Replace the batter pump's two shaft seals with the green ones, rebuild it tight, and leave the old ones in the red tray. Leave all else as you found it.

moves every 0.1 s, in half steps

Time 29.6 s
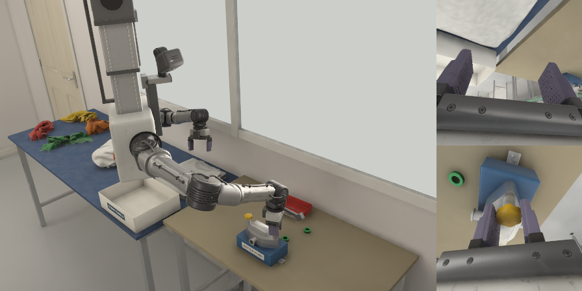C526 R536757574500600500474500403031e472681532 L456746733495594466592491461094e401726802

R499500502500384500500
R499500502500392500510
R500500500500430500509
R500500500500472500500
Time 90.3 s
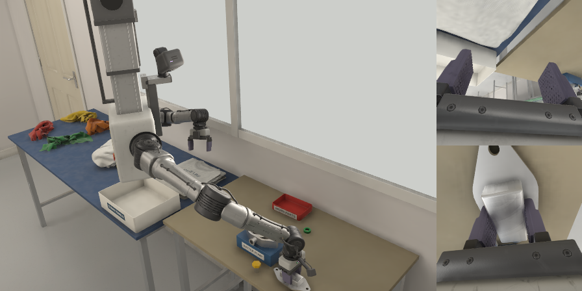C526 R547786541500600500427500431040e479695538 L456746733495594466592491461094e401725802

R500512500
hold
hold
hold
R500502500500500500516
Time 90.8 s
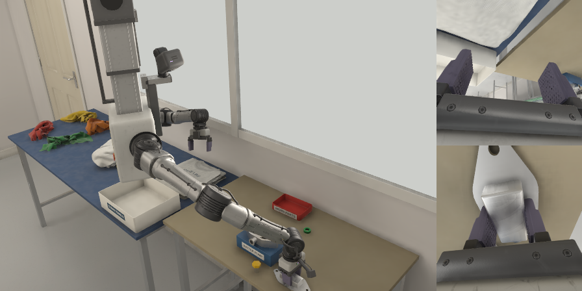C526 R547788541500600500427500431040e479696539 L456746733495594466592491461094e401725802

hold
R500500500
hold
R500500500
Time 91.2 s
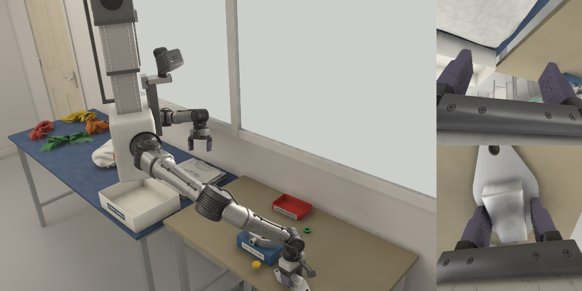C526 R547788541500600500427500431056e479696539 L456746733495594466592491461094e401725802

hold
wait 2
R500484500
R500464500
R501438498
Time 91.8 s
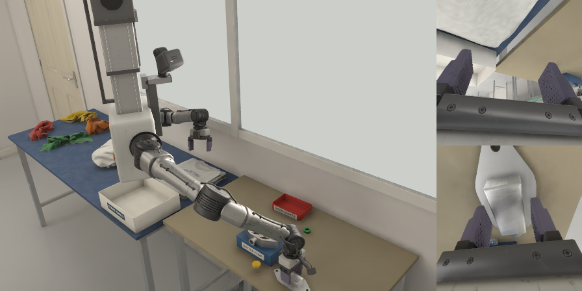C526 R547783541500600500428500431056e478695538 L456746733495594466592491461094e401725802

R500422500500502500500
R498412506500516500500e477456475
R494416513500538500474
R491428523502570501500
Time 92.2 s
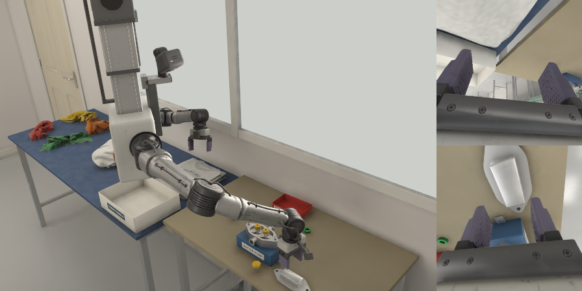C526 R547768542501600500420501440056e473687533 L456746733495594466592491461094e401725802

R484444531500596503500
R482462537499612502500
R480476538500616500500e488486490
R480484538500618500500e494490492
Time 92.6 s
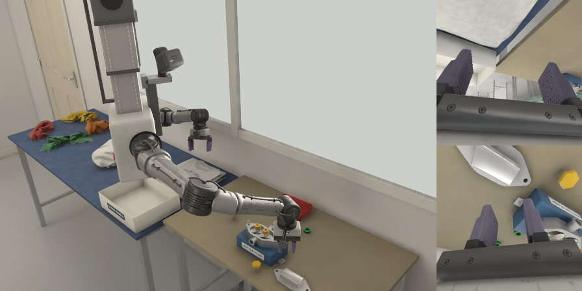C526 R543759550500600500402500520034e469683530 L456746733495594466592491461094e401725802

R480488538502618501500e492492494
R482490540502616501500e494496498
R482488540500616500500e494494498
R482488540500618500500e497494500
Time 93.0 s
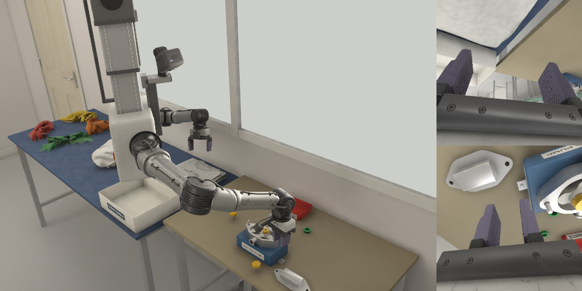C526 R540756557500600500440500580030e468682529 L456746733495594466592491461094e401725802

R480490538500618500500e498496499
R480490538500618500500e498498499
R480490538500618500500e500498500
R482490537501618498500e502496501
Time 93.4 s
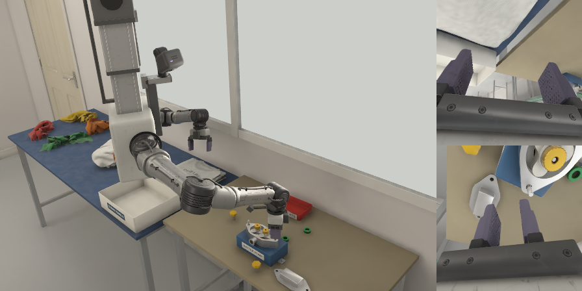C526 R535754566500600499529501596030e468681529 L456746733495594466592491461094e401725802

R482488537503616500500e500496500
R482488537502616501500e502496501
R480488538502618501500e503496503
R482490540500618500500e503494503
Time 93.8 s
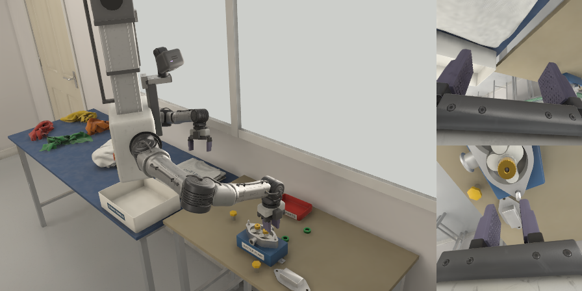C526 R531752574500600500590500543030e468680529 L456746733495594466592491461094e401725802

R480494538500618500500e505494504
R482506537500614500500
R483522535500606500500
R489544525500576500500
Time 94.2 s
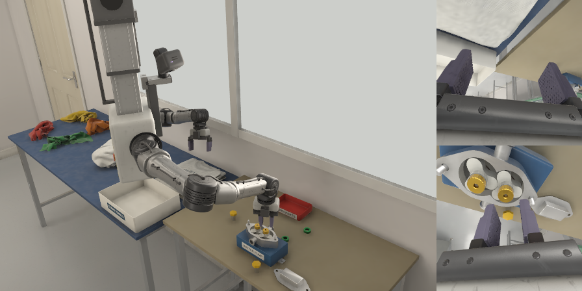C526 R528753581500600500597500476030e470680530 L456746733495594466592491461094e401726802

R494556513500540500500
R497550503500514500500
R499536502500504500483
R500518500
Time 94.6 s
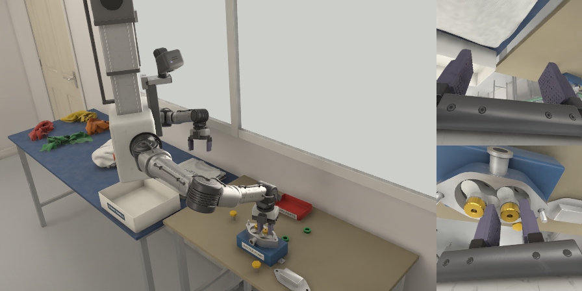C526 R527763582500600500591500458030e473683532 L456746733495594466592491461094e401726802

hold
hold
hold
hold
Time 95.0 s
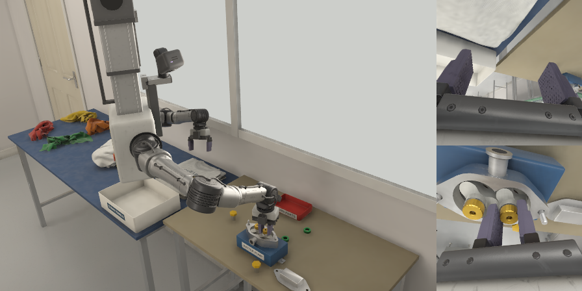C526 R527764582500600500591500458024e473683532 L456746733495594466592491461094e401726802

hold
hold
R500500500502450501500
R500500500502402501500e502496501
R500500500500376500500
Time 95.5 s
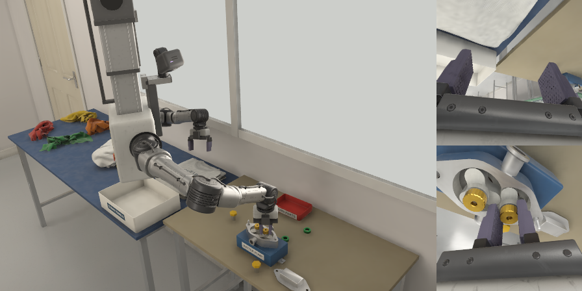C526 R527764582500600500600500500024e473683532 L456746733495594466592491461094e401725802

R500500500500374500500
R500500500500374500500e503498500
R500500500500374500500
R500500500500374500500
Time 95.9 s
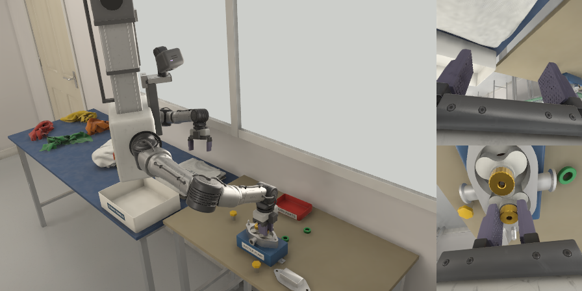C526 R527764582500600500571500571024e473682532 L456746733495594466592491461094e401725802

R500500500500374500500e501498498
R500500500500376500500
R500500500500376500500
R500500500500374500500e502496501 Le502500501
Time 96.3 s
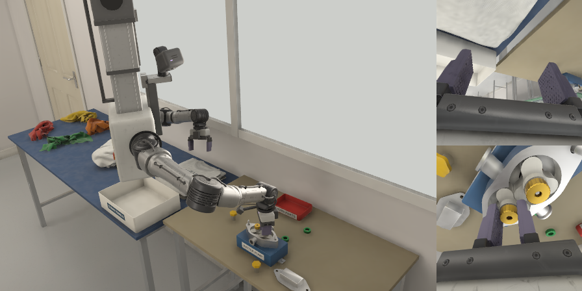C526 R527764582500600500479500598024e473683532 L456746733495594466592491461094e400725802

R500500500500374500500
R500500500500374500500
R500500500500374500500e502496501 Le502500501
R499500502500374500500
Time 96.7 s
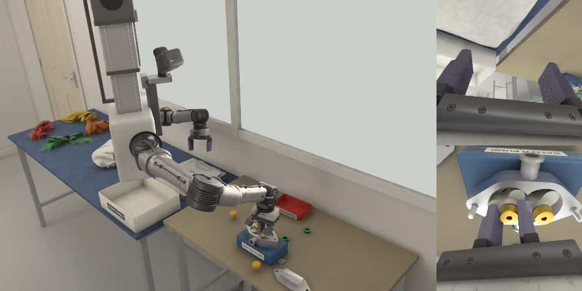C526 R527763582500600500411500545024e473682532 L456746733495594466592491461094e401725803

R499500502500374500500
R499500502500374500500e500500500
R499500502500374500500
R499500502500374500500
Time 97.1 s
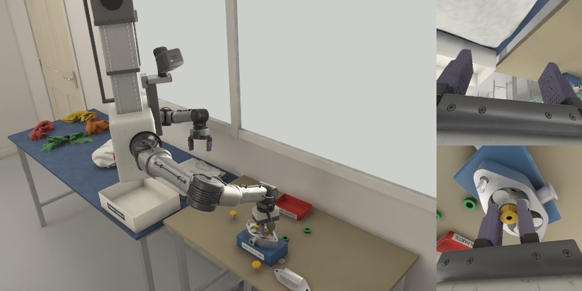C526 R527763582500600500405500469024e473682533 L456746733495594466592491461094e401724803

R499500502500374500500
R499500502500376500500
R499500502500376500500
R499500502500374500500
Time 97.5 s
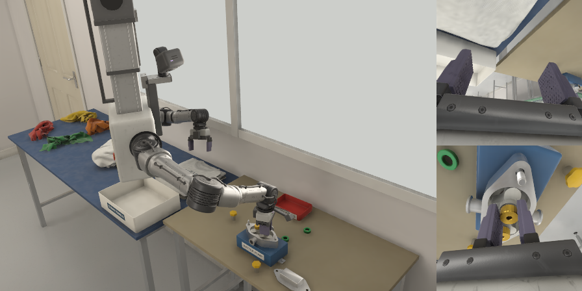C526 R527763582500600500474500403024e473683532 L456746733495594466592491461094e401724803

R499500502500374500500
R499500502500374500500e501498498
R499500502500382500510 Le500508497
R499500502500424500506
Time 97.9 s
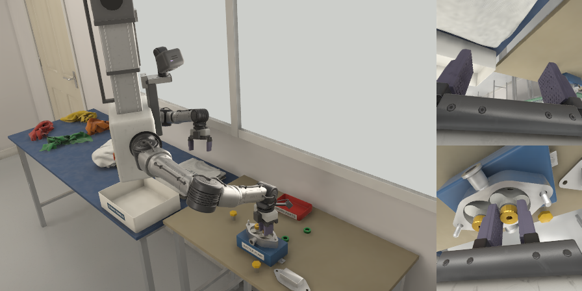C526 R527763582500600500548500412024e473683532 L456746733495594466592491461094e401725802

R499500502500470500500
hold
hold
hold
hold
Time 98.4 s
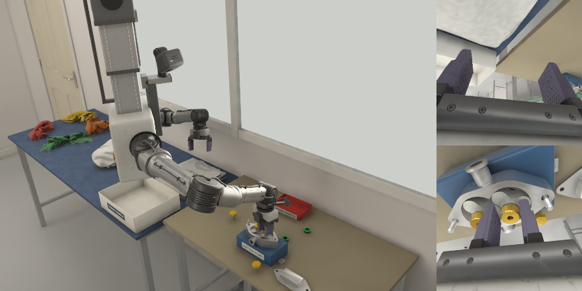C526 R527763583500600500559500419030e473683532 L456746733495594466592491461094e401725802

hold
R501500498500548500500
R501500498500598500500e501500498
R500500497500624500500
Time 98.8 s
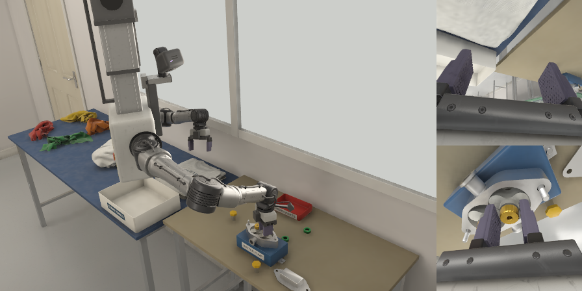C526 R527763582500600500530500405030e473683532 L456746733495594466592491461094e401725802

R500500500500626500500e501498498
R500500500500626500500
R500500500500626500500
R500500500500626500500e500500497
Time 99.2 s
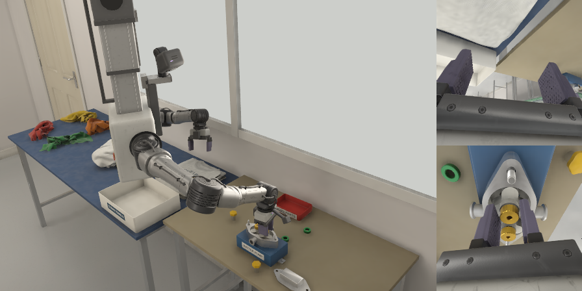C526 R527763582500600500436500423030e473683532 L456746733495594466592491461094e401725802

R500500500500626500500
R500498500500626500500
R500500500500626500500e500498497
R500500500500624500500
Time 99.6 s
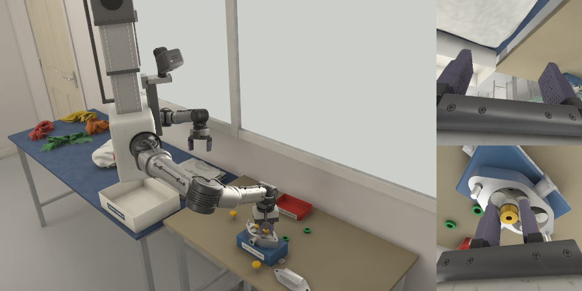C526 R527763582500600500400500502030e472684532 L456746733495594466592491461094e401725802

R502500501500624500500
R500500500500626500500e503500500
R500500500500626500500
R500500500500626500500
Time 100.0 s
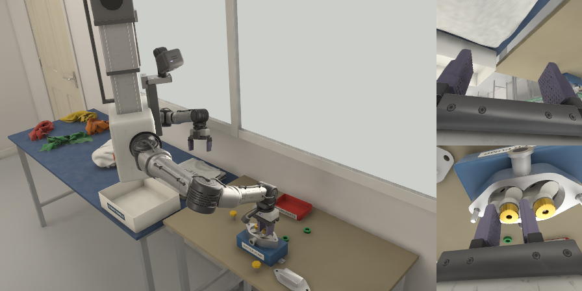C526 R527763582500600500430500571030e473683532 L456746733495594466592491461094e401725802

R498502499500626500500
R500500500500626500500e498502499
R500500500500626500500
R502498501500626500500e503494500
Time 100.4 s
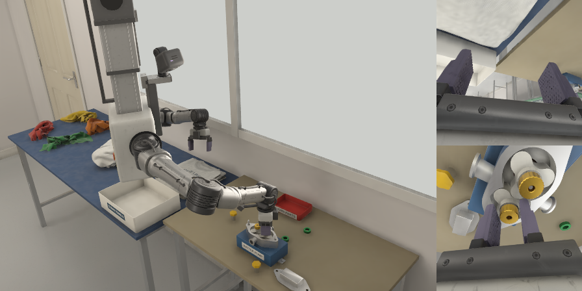C526 R527763582500600500523500597030e472684532 L456746733495594466592491461094e401725802

R500500500500626500500
R500500500500624500500
R498500499500616500483
R500500500500576500500
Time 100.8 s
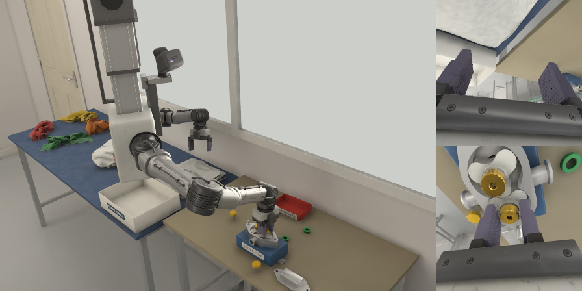C526 R527763582500600500587500549030e472685532 L456746733495594466592491461094e401726802

R500500500501532498500
hold
R500500500500500500500
hold
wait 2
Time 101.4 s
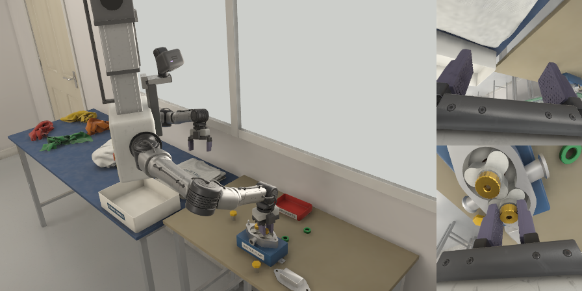C526 R527763582500600500590500543023e472685532 L456746733495594466592491461094e401726802

R500500500500450500500e502496501
R500500500500400500500
R500500500500376500500
R500500500500376500500e504494501
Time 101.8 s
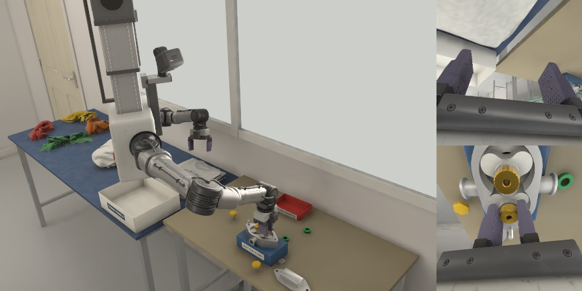C526 R527763582500600500554500584023e472685532 L456746733495594466592491461094e401725802

R500500500500376500500
R500500500500374500500
R500500500500374500500
R500500500500374500500e503494500
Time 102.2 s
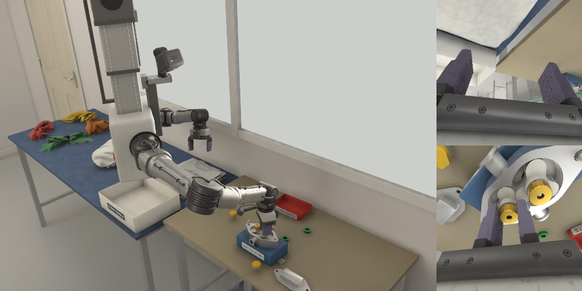C526 R527763582500600500469500595023e472684532 L456746733495594466592491461094e401725802

R500500500500376500500
R500500500500374500500
R500500500500374500500
R500500500500374500500e501496498
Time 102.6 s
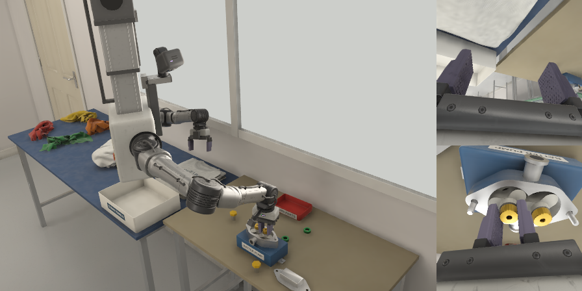C526 R527763582500600500411500546023e472684532 L456746733495594466592491461094e401725802

R500500500500376500500
R500500500500376500500
R500500500500374500500e501498498
R500500500500374500500
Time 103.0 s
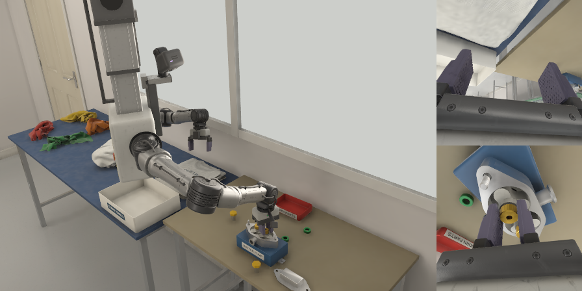C526 R527763582500600500413500450023e473683532 L456746733495594466592491461094e401725802

R500500500500374500500
R500500500500374500500e501498498
R500500500500374500500
R500500500500374500500e503496500
